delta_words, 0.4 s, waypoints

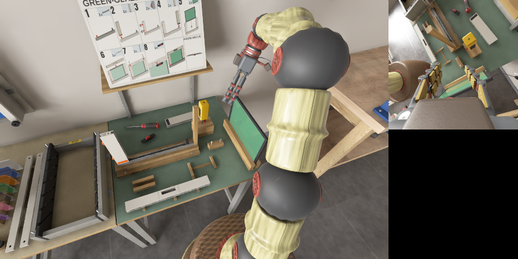R 149 549 617, -35 90 -24, 16 31 94, 65. Base. Head -19 52. Camera 867, 0 79 62, 100 0 0

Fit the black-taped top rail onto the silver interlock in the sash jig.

R left 36 down 91 away 133 tipaway 11 ccw 11 tipleft 18 B500500500
